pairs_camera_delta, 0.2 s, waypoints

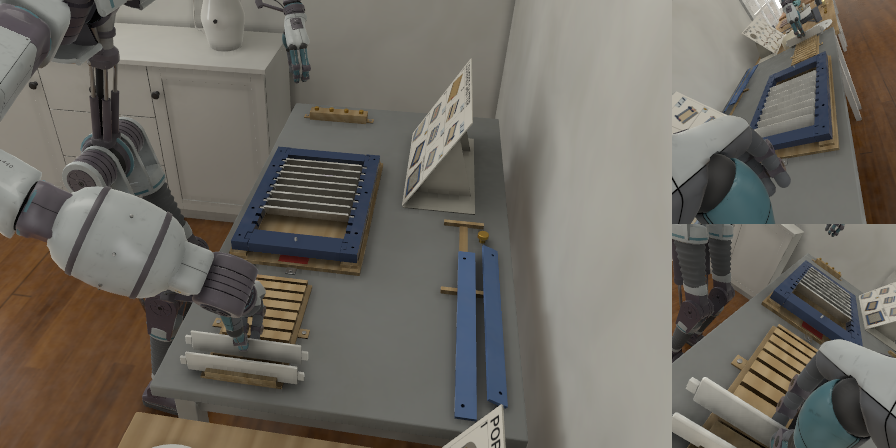R -172 216 1163, -1 84 54, 17 -53 83, 0, tips 22 47 152, 30 67 154, 6 68 154. L -123 -467 1894, 0 81 59, -31 -56 77, 50, tips 22 -23 153, 29 -93 155, 6 -93 154. Base. Camera 1736, 0 -81 -59

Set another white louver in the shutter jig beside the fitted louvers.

R: position x=+28 y=-115 z=+76 rotation rx=+10.7 ry=+1.1 rz=-1.3 thumb thumb_x=+3 thumb_y=+26 thumb_z=-11 index index_x=-1 index_y=-18 index_z=-8 middle middle_x=+1 middle_y=-9 middle_z=-4 | L: position x=+0 y=+0 z=+1 grip=+1 thumb thumb_x=+0 thumb_y=+1 thumb_z=+0 | base forward=+0 left=+0 turn_left=+0.0
